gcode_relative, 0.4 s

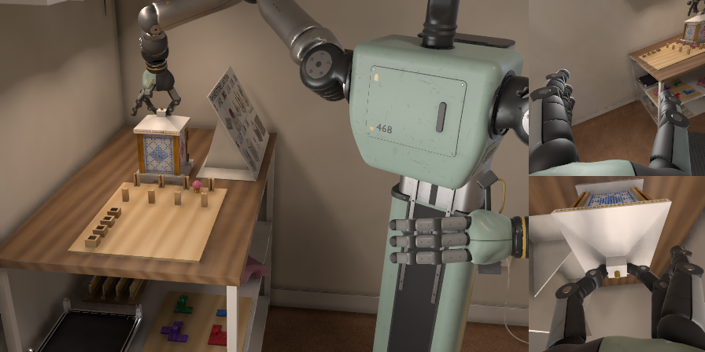R 64 -821 1031, -26 -21 -94, 54 -84 4, 22, tips 0 -20 144, 23 81 144, 0 19 146, -23 78 146. L 442 142 1118, 34 -92 -17, -90 -27 -35, 126, tips 0 76 145, 23 -74 147, 0 -74 147, -23 -74 147. Base. Camera 1161 422 1536, -73 -56 -40, -62 79 2

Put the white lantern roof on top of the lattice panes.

T1 G91 G1 X-0.3 Y0.1 Z-8.1 A0.0 B0.0 C0.0 S6.6
